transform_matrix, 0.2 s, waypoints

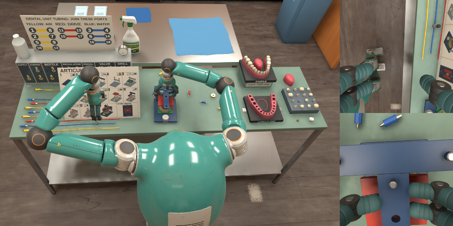R 499 -19 119, 3 -1 -100, -13 -99 0, 25, tips 0 -23 130, 12 19 131, -12 19 130. L 286 334 310, 0 0 -100, 99 -13 0, 53, tips 0 36 145, 12 -34 147, -12 -35 147. Base. Camera -533 209 1387, 57 -15 -81, -17 -98 6
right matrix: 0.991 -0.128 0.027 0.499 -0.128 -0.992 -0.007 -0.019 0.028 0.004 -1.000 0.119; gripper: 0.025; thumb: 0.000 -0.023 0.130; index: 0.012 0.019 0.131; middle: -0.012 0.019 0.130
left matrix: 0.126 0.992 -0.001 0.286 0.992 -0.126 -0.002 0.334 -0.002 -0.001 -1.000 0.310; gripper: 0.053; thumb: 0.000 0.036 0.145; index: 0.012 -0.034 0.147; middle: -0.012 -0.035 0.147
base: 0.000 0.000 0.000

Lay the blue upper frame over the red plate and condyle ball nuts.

right matrix: 0.992 -0.127 0.028 0.499 -0.127 -0.992 -0.005 -0.019 0.028 0.001 -1.000 0.118; gripper: 0.010; thumb: 0.000 -0.016 0.126; index: 0.012 0.013 0.128; middle: -0.012 0.013 0.128
left matrix: 0.126 0.992 -0.001 0.287 0.992 -0.126 -0.001 0.334 -0.002 -0.001 -1.000 0.310; index: 0.012 -0.035 0.147
